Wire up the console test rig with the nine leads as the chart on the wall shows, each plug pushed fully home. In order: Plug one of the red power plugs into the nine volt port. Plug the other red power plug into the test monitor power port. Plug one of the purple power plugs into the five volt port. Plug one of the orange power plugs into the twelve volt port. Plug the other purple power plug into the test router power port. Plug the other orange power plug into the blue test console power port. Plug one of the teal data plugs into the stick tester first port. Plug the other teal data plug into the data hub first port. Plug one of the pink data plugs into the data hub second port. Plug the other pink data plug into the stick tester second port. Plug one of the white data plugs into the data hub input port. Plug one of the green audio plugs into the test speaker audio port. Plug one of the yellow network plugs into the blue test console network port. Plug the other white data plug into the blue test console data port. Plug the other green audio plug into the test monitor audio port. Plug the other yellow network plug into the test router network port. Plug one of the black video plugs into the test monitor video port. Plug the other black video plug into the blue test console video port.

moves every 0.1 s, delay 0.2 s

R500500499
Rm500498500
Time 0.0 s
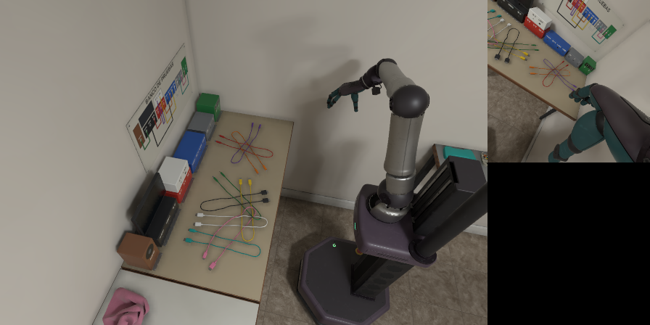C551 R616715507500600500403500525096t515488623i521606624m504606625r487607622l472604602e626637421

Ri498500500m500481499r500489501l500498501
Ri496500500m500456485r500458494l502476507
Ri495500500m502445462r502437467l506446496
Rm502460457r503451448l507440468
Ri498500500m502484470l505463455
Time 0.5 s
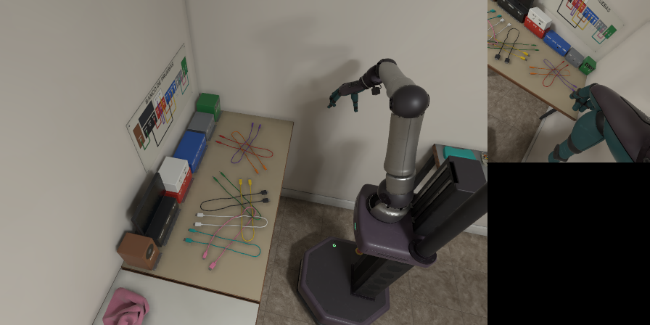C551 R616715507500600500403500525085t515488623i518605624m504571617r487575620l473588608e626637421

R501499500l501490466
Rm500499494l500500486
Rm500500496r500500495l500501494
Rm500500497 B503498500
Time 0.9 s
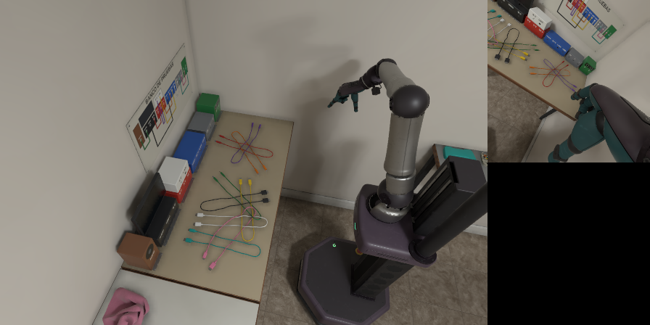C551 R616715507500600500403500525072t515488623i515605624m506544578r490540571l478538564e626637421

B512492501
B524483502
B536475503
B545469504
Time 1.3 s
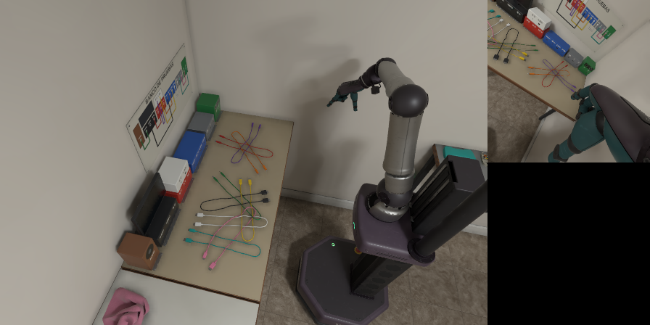C551 R614714508500600500403500525072t515488623i515605624m506544575r490540566l479539560e625637423

B551466505
B553464505
B551465505
B547468504
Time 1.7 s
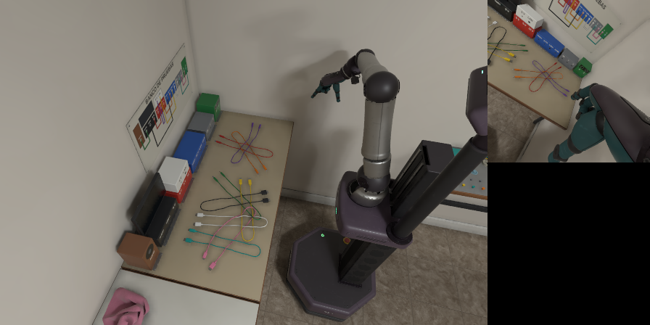C551 R597715526500600500403500523072t515488623i515606624m506544575r490540566l479539560e611637438

B540473503
B530479503
B518487502
hold
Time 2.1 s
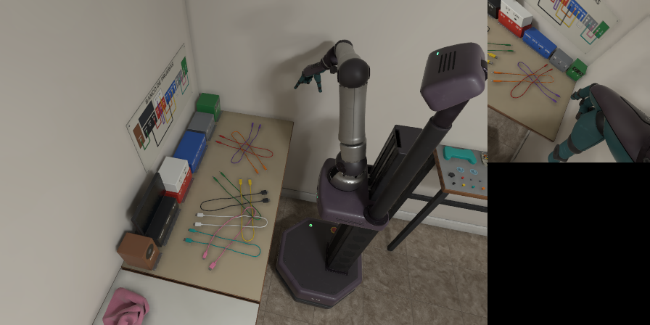C551 R580715543500600500403500522072t515488623i515606624m506544575r490540566l479539560e594637456

hold
R501499497
hold
hold
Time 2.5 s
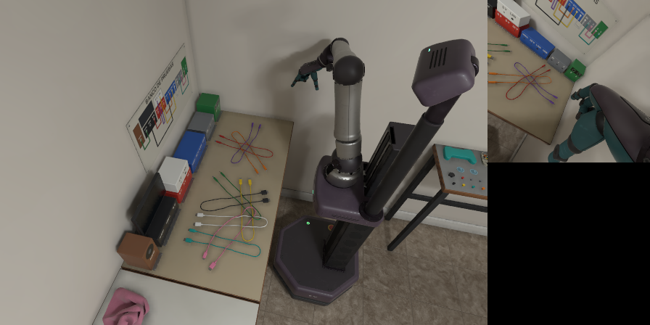C551 R578714544500600500402500522072t515488623i515606624m506544575r490540566l479539560e591637459

hold
hold
R489509499499506500500t500502501i500498501
R477518499498513501500t500512501i500489501
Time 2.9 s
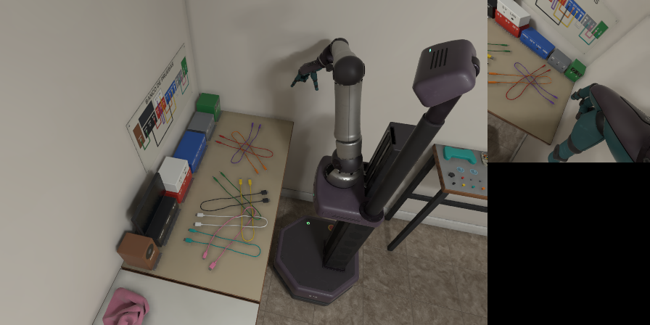C551 R578715545500600500402500522072t515488623i515606624m506544575r490540566l479539560e591637459

R464528499496520501500i500488501
R458532500496523502500t500513501i500488498
R456535500496525502500i500488488
R455536500496525503500t500503497i501486483
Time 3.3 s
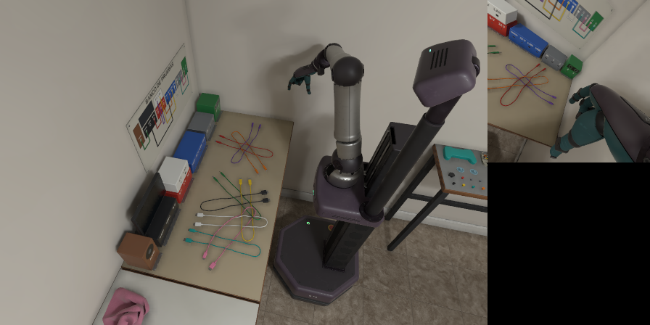C551 R570720544499600497407500536055t515499626i515593625m506544575r490540566l479539560e590637458

R455536499496525503500t500506492i501489486
R455536499496525503500t500511485i501490494
R455536499497526503500t501510485i501490499
R455536499497526504500t501510489i501490500
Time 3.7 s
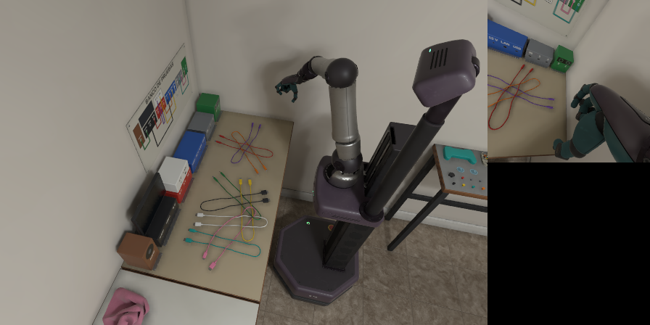C551 R556732544495600492420500560037t516508620i516576608m506544575r490540566l479539560e585638458

R455536498498526504500t501510495i501495499e469511501
R455536498498525505500t501510499i501496500e466514501
R455536499498525504500t500504500i500497499m500500499e463517501
R455536499498525505500t500509497i502488495m500500497r500501498l500500498
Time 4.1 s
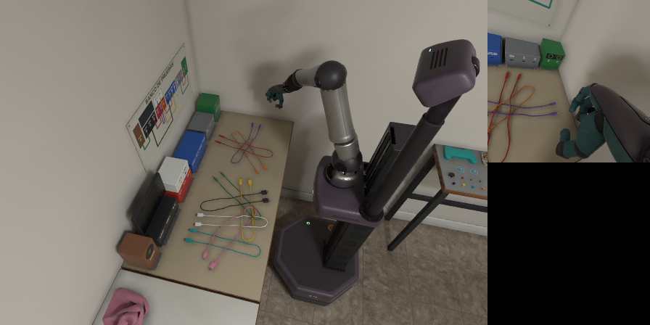C551 R540744544489599491440501580018t517522607i518566608m506544575r490540566l479539560e577641458

R455535499498526505500t500502499i499500500m501500500r500501500l501500500
R455536499499526505500t500502500m500500501
R455536498499526505500t501500501r500500501l500500501
R455536498500525505500i500502501
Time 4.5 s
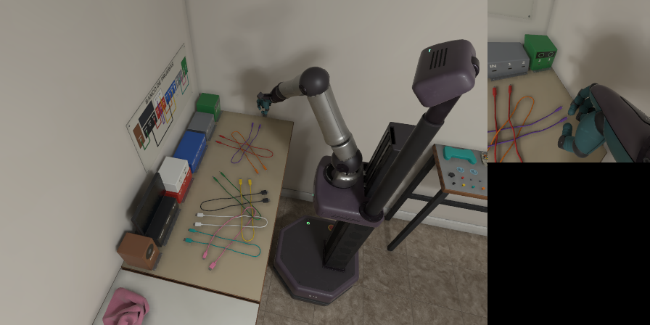C551 R525756544481598492465501594008t517529605i518561606m507543573r490541566l479539559e565647459

R455536499500525505500
R454535499500525505500
R454535499501525505500
R453534498502526505500
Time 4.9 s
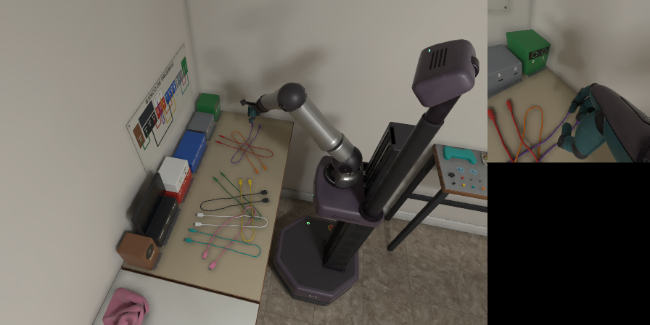C551 R512766544476597497489501599010t518529606i518565608m506544574r490541566l479539560e547659454

R454534498502526506500
R454535498502526506500
R454535499502526506500
R456537499502525505500
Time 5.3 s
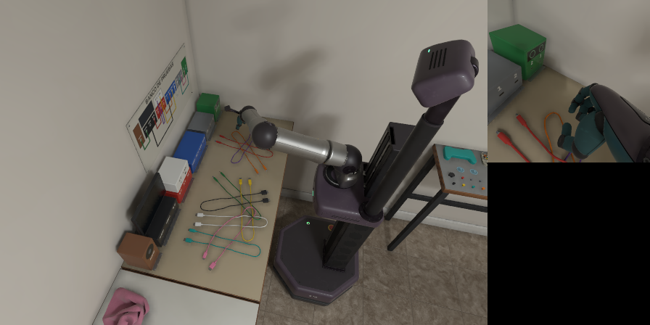C551 R495779544470595506520500598010t518529606i518565608m506544574r490541566l479539560e525688437

R462537499502522504500
R471536499502518504500
R483526499e501542504
R493515500501506502500
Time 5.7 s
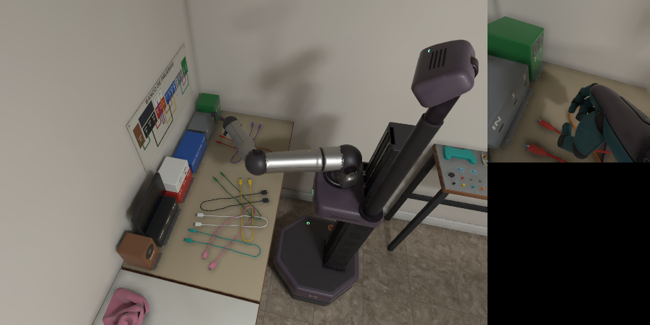C551 R481791543469594516545500589010t518529606i518565608m506544574r490541566l479539560e520718430

hold
hold
hold
hold
